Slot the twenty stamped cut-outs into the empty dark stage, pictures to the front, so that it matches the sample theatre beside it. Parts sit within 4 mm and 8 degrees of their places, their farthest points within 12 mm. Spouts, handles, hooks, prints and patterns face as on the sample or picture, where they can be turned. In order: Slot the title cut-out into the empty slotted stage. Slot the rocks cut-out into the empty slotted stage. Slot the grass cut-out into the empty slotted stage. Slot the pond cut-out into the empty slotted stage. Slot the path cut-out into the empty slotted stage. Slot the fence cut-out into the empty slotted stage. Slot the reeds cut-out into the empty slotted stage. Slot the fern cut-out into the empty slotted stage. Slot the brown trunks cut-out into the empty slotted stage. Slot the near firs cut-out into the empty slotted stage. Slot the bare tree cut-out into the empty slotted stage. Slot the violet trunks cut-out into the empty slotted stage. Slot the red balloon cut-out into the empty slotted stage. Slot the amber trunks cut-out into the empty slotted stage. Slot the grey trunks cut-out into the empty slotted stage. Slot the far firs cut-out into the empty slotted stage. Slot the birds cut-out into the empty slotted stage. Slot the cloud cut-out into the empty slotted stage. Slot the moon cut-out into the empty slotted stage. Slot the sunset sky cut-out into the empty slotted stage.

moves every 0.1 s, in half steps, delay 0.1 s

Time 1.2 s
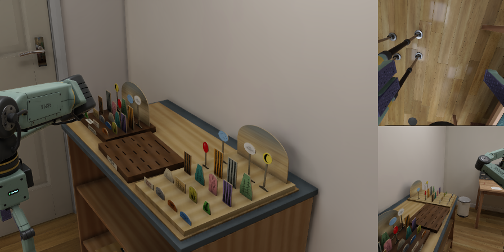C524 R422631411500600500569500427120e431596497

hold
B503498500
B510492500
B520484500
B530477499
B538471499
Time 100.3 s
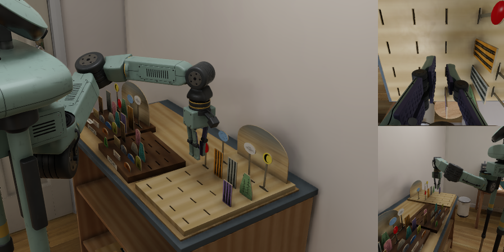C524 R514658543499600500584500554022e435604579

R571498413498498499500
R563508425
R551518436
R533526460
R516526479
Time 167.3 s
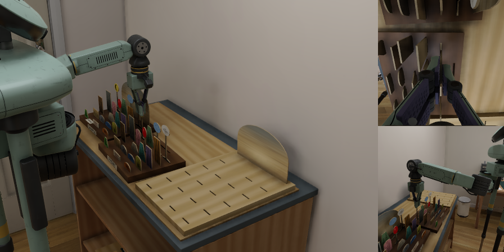C524 R459658627500600500586500551005e384613579

hold
hold
hold
R500482500
R500462500
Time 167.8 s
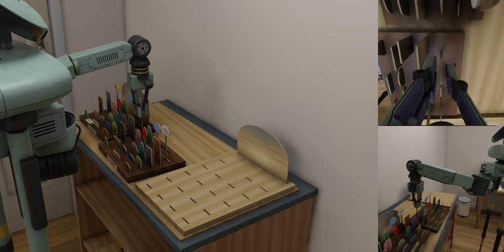C524 R459658627500600500586501551014e385613579

R504444498
R512438494
R540448480
R570462465500498500500
R590480455
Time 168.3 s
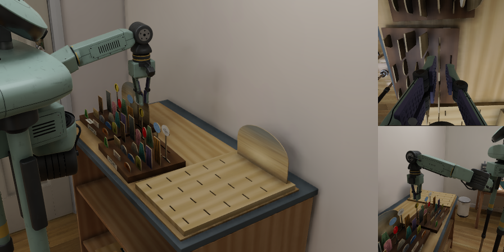C524 R462645625500600500586500551014e389607578

R598490451
R598496451
R602496449
R602496449501498498500
R602496449
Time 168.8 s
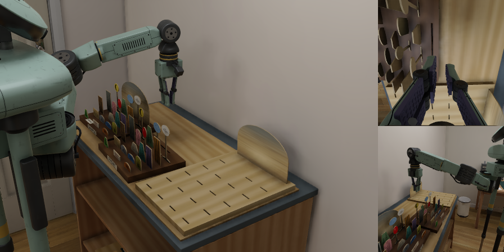C524 R491642611499600500586501552014e412603581

R599496450500498500500
R602496449498498499500
R600496451
R599496450501498498500
R600496448
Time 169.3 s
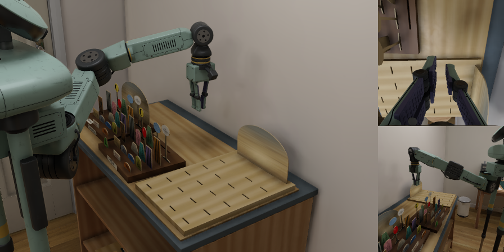C524 R518641598500600499585501553014e436602578

R599496450501498498510
R600496451
R602496449
R599496450
R599498450501498498500
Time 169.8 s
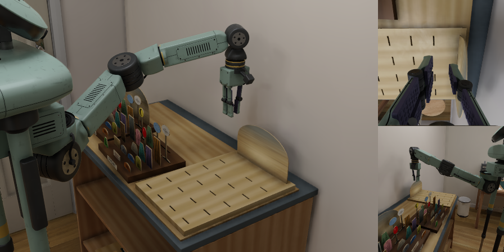C524 R545639585500600500584500554024e463603566

R590508455
R576518463
R550526478
R524526491
R507518500
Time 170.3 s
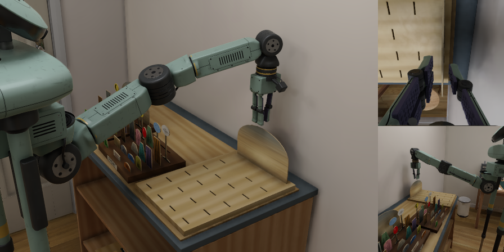C524 R564643575500600500583500555024e481607551

R503508500500500500500
hold
hold
R499516502
R500534503
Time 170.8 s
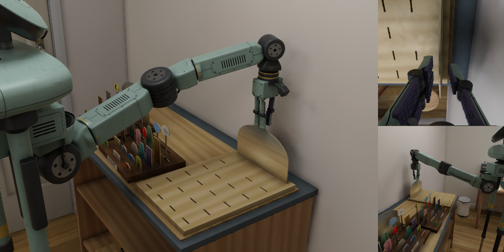C524 R565645575500600500583500555024e481608552

R503550502
R503556502
R502548501
R502534501500500500476
R502518501
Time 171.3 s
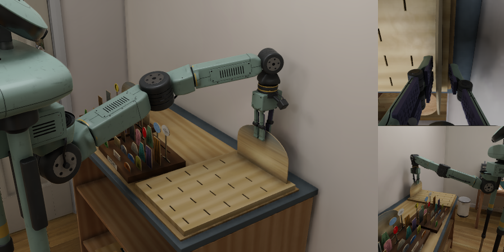C524 R565657575500600500583500555024e479614557

R502508501
hold
hold
hold
R501496498
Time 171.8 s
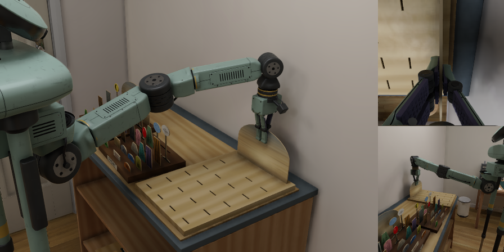C524 R566659575500600500583500555003e479614557

R501480498
R498466499
R498472499
R500490500
hold
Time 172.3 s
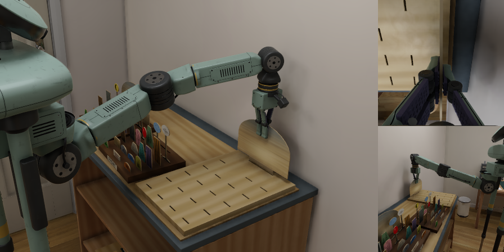C524 R565654575500600500583500555002e480612555

hold
R488490506
R473482512
R445482523
R420488532498502499500
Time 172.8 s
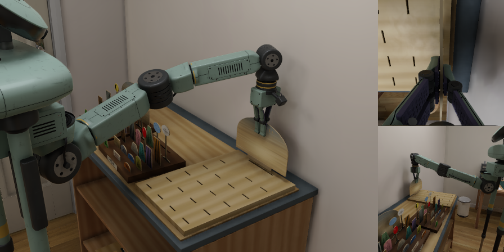C524 R562652577500600500583500555002e473610561

R406492541
R399494543499502502500
R398494541
R397494542499502502500
R396492544
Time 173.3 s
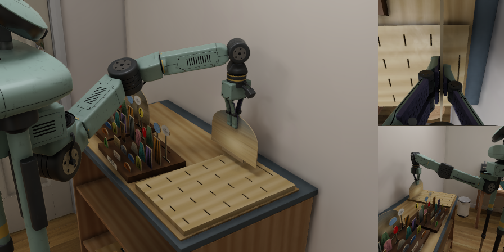C524 R536650587501600501584499554002e445607577

R399494543499502502500
R400494542499502502500
R399494543499502502500
R399494543e408492508
R400494542499502502500
